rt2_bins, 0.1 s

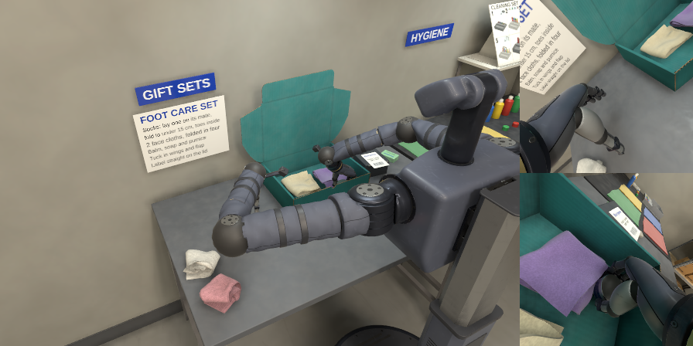R 582 -110 824, 1 0 -100, 2 -100 0, 48, tips 16 19 124, 21 80 125, 3 83 125, -13 78 122, -27 77 109. L 512 342 964, 0 1 -100, -99 16 0, 96, tips 15 13 123, 21 -106 124, 4 -106 125, -13 -107 121, -27 -101 104. Base. Camera -423 731 1809, 74 -33 -58, -43 -90 -3

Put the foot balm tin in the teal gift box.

0 128 128 128 126 130 126 167 127 124 130 128 129 128 128 129 128 128 128 128 128 129 128 128 128 128 128 128 128 0 128 128 128 128 128 128 128 128 128 128 128 128 128 128 128 128 128 128
